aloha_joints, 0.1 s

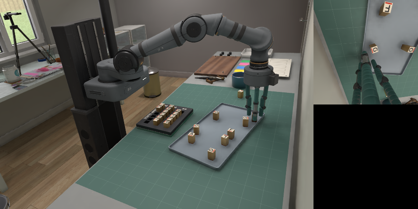R joints 20 -38 62 52 -23 78 48, 682 94 44, 0 -1 -100, -79 -62 0, 37. Torso joints 737. Base. Camera 791 -808 546, -48 76 -44, 87 48 -11
[0.353, -0.661, 1.074, 0.910, -0.393, 1.365, 0.831, 0.29, 0.737, 0.000, 0.000, 0.000]

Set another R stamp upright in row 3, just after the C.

[0.356, -0.664, 1.091, 0.910, -0.386, 1.344, 0.839, 0.11, 0.737, 0.000, 0.000, 0.000]
